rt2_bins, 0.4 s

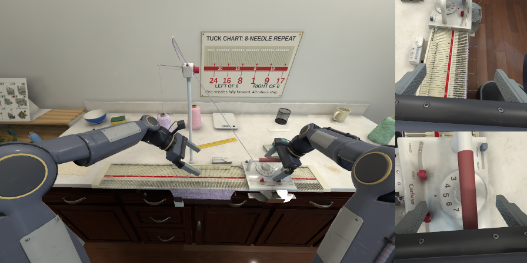R 529 -338 994, 17 34 -92, 98 -1 18, 110. L 474 3 1094, -1 -75 -66, -100 2 0, 110. Base. Head 0 35. Camera 61 -1 1526, 81 0 -58, 0 -100 0

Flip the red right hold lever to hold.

0 127 98 129 128 128 128 0 132 184 149 124 129 129 0 128 128 128 128 128
